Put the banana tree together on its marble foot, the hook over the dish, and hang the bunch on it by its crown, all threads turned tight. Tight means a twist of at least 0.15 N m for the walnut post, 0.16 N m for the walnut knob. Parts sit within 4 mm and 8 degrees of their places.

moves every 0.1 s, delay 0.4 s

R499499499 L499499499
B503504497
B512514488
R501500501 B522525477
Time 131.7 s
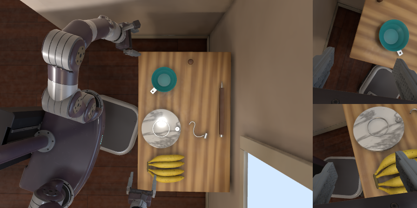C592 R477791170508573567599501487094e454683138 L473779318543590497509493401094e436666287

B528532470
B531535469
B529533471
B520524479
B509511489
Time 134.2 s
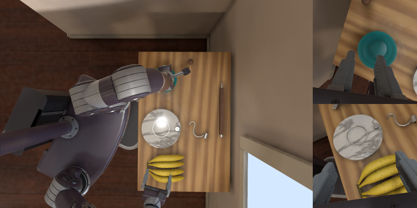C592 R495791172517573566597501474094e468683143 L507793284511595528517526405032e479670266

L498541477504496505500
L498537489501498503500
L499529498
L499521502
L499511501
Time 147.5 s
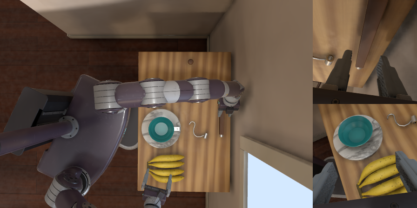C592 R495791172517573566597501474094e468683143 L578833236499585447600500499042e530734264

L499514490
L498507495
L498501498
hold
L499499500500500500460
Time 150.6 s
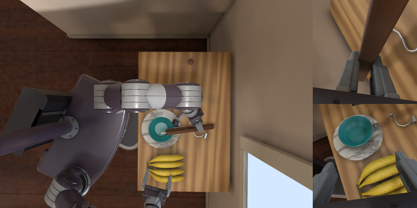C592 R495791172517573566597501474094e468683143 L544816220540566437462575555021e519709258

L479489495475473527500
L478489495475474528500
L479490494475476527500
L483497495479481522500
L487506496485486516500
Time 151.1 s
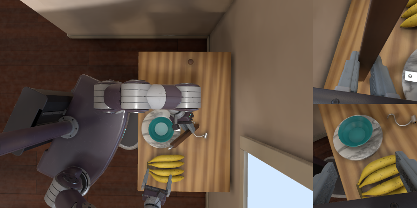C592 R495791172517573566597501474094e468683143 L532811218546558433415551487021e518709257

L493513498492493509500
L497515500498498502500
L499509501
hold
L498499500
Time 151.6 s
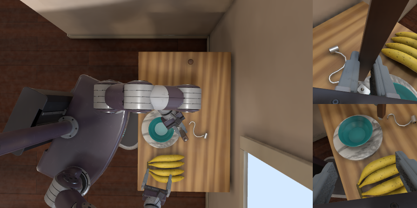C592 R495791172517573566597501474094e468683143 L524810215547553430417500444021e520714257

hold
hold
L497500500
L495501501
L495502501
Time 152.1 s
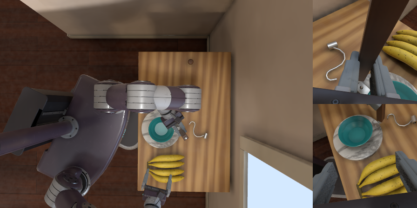C592 R495791172517573566597501474094e468683143 L523814215548553430417500444021e520719257

L495502501
L494501502
L494501502
L495502501
L495502501
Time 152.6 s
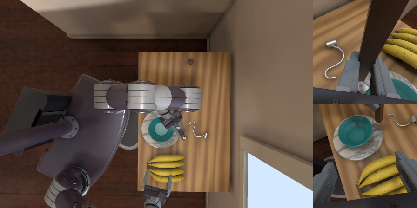C592 R495791172517573566597501474094e468683143 L522815216548553430417500444021e520720257

L495502501501500500500
L495502501
L497503500
L499503500
L499502500
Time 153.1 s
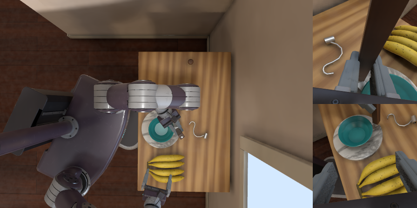C592 R495791172517573566597501474094e468683143 L519816217548553430417500444021e520723258

L498501501
L498501501
L499502500
hold
L499499500
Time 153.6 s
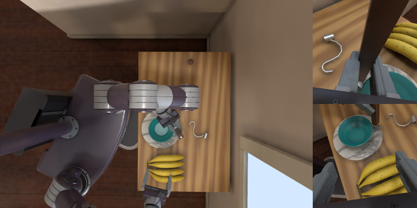C592 R495791172517573566597501474094e468683143 L519818217548553430417501444021e520725258

L498499500
hold
hold
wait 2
L498499499500508501500
L498499499500515501500
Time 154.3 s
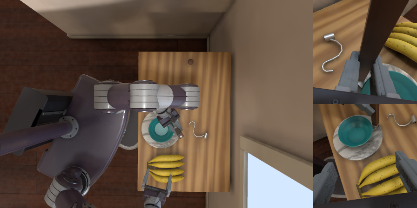C592 R495791172517573566597501474094e468683143 L519819217548553430417500444021e520726258

L498498500500510500500
L498497500
hold
hold
hold
L498499500
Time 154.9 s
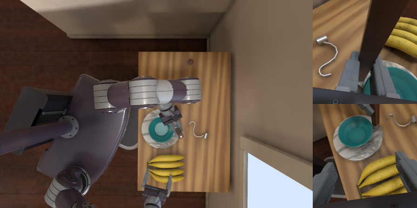C592 R495791172517573566597501474094e468683143 L519819217537553424410500456021e521724263

hold
hold
hold
L499499500
hold
hold
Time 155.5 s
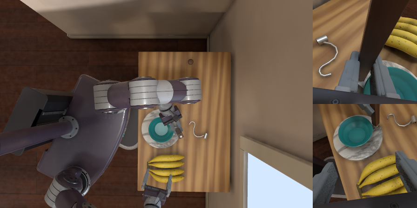C592 R495791172517573566597501474094e468683143 L519819217538553424410500456021e521724263

hold
L499499500500500500540
L499499500500500500540
L499499500500500500527
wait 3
L499496500501499499500
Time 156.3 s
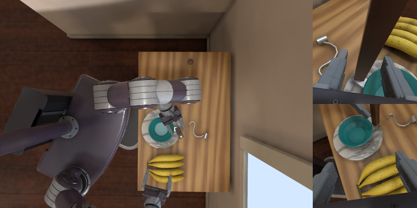C592 R495791172517573566597501474094e468683143 L519819217537553424410500456061e521723263

L499484500504497495500
L498472500509494491500
L499464500517492492500
L499460500523492495500
L499458499525493499500
L499457500525494503500
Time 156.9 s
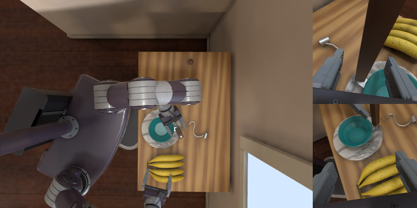C592 R495791172517573566597501474094e468683143 L519816217541554426411504454066e520720261

L499456501521495508500e434416485
L499459502517497513500e432428512
L498468502515499518500e449450519
L498478501515500522482
L500488500515500523500
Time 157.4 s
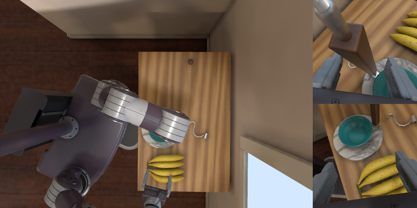C592 R495792172516573566597501474094e468683143 L519794217552574459418530450066e503684235

L501496500514500523500
L500498501513500521500
L499498501510500517500
L498499501505500509500
L498499501502500503500
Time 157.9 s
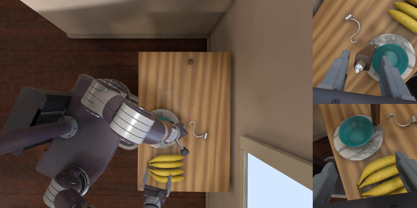C592 R495791172517573566597501474094e469683143 L518779217524596485412515456048e482660240

hold
hold
L501500499
L502500498500500500460
L501499499500500500460
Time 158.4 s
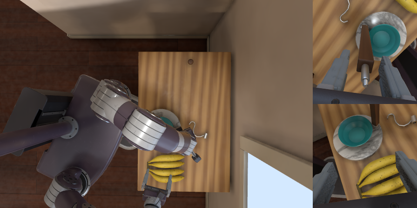C592 R495791172517573566597501474094e469683143 L518779217500600500410500457048e487662237

L499499500500500500460
L499499500499500500479
L500499501499504500500
L500499500499523500500
L499499500499544500500
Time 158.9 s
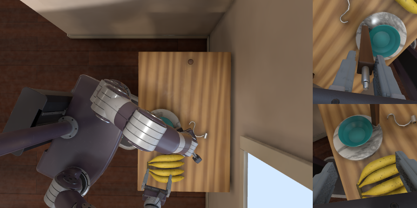C592 R495791172517573566597501474094e469683143 L519779216499600500410500457021e488663236

L499499501499552501500
L500499501499554501500
L500499500499554501500
L500499500499553502500
L500499501499553502500
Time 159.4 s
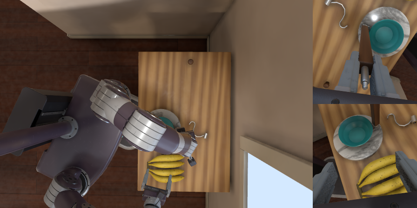C592 R495791172517573566597501474094e469683143 L519779216500600501400500491021e488663236

L500499501499553502500
L500499500499554502500
L500499500499554502500
L500499500500553501500
L500499500500553501500
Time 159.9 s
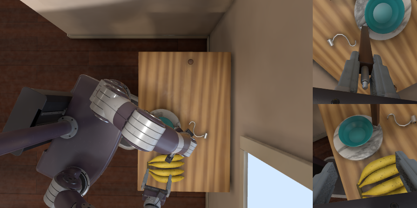C592 R495791172517573566597501474094e469683143 L519779216500600501441500581021e488663236

L501499500500553501500
L500499500500553501500
L500499500499553501500
L500499499499554501500
L500498499499553501500
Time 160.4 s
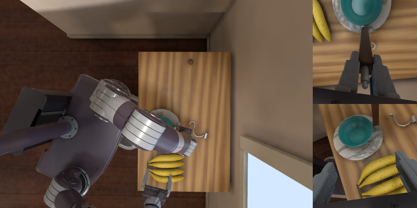C592 R495791172517573566597501474094e469683143 L519779217500600500540500592021e488663236

L500498499499553501500
L500498499499553501500
L500498499499554501500
L499498499499554501500
L499498499499553501500
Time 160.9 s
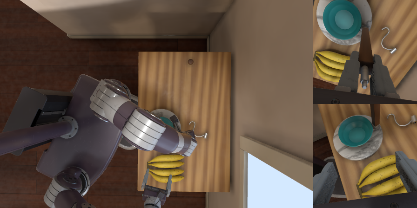C592 R495791172517573566597501474094e469683143 L519779217500600501599500512021e488663236

L499498499499553502500
L499498499499553502500
L499498500499553502500
L499498500499550501500
L499498500500531501500
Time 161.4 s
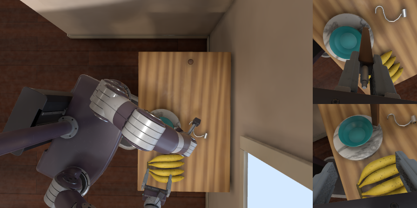C592 R495791172517573566597501474094e469683143 L519779217501600501561500421021e487663236

L499498500500510501519
hold
hold
L498500500500500500500
L498500501500497500500
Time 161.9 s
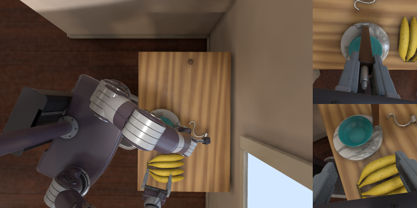C592 R495791172517573566597501474094e469683143 L519779216500600500478500403021e487663237

L499499501500478500500
L499499501501459500500
L499499501501451500500
L499499500501449499500
L499499500501449499500
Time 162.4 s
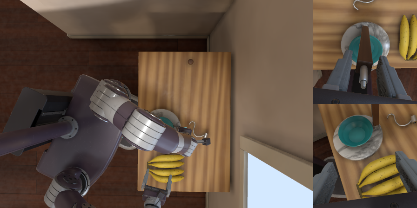C592 R495791172517573566597501474094e469683143 L519779216500600500478500402040e487663237

L499500500501449500500
L499500501500450500500
L499499501500450499500
L499499501501450499500
L498499500501449500500
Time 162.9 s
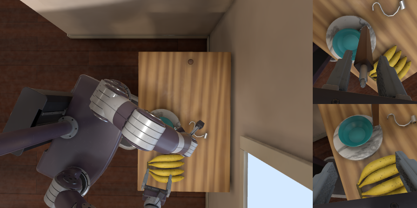C592 R495791172517573566597501474094e469683143 L519779216500600501563501423040e487663236

L499499500501449500500
L499499501501450500500
L499500501500450499500
L499499500500450499500
L499499500501450500500
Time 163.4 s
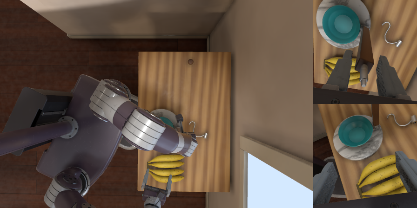C592 R495791172517573566597501474094e469683143 L519779216499600501600501510040e487663237

L499499501501449500500
L499499501500449499500
L499499500500449499500
L499499500501450500500
L499499500501450500500
